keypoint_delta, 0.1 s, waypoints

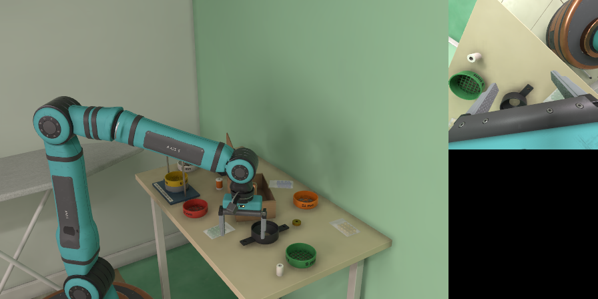R 30 776 1128, -1 100 -1, -99 -1 15, 110. Camera 870, -1 41 91, 100 3 0

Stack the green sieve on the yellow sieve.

R579514495499499487504500513
